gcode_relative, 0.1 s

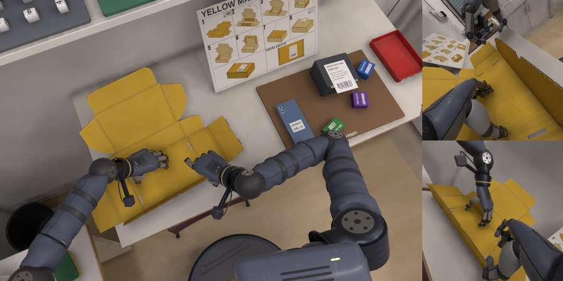R 418 -26 953, 19 9 -98, 89 40 21, 29, tips 16 16 107, 16 78 107, 6 44 74, -10 40 66, -21 39 60. L 517 104 876, 2 -1 -100, -4 100 -1, 84, tips 16 2 124, 21 -96 125, 4 -97 125, -12 -97 122, -28 -96 107. Base. Camera 173 81 1945, 31 -18 -94, -49 -87 0

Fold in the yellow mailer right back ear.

T1 G91 G1 X9.0 Y-13.0 Z5.7 A0.8 B-1.4 C5.3 S29.5
T2 G91 G1 X0.0 Y0.0 Z0.0 A0.0 B0.0 C0.0 S80.9
